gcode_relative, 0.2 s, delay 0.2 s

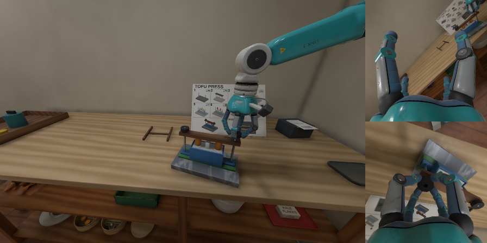R 361 -380 162, 0 1 -100, 92 38 0, 27, tips 0 -21 122, 21 0 123, 0 19 123, -21 0 123. L 343 318 389, 59 -80 -7, -80 -59 5, 126, tips 0 73 123, 73 0 123, 0 -73 123, -73 0 123. Base. Head -31 24. Camera 155 -48 360, 78 -47 -41, -52 -85 0

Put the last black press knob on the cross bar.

T1 G91 G1 X0.0 Y0.1 Z-2.1 A-0.1 B0.0 C-1.5 S12.1
T1 M100 (ring) -0.1 0.0 -1.0
